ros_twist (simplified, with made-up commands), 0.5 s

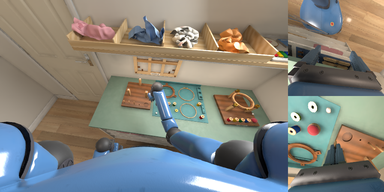R 540 -74 932, 16 6 -98, -38 93 0, 7. L 161 212 877, 0 0 -100, 0 100 0, 94. Base. Camera 100 0 1665, 55 0 -84, 0 -100 0

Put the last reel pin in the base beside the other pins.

right_twist: {linear: {x: -0.012, y: 0.195, z: -0.038}, angular: {x: 0.00, y: 0.00, z: 0.41}}
right_gripper: {position: 0.000}
left_twist: {linear: {x: 0.000, y: 0.000, z: 0.000}, angular: {x: 0.00, y: 0.00, z: 0.00}}
left_gripper: {position: 0.094}
cmd_vel: {linear: {x: 0.000, y: 0.000}, angular: {z: 0.000}}
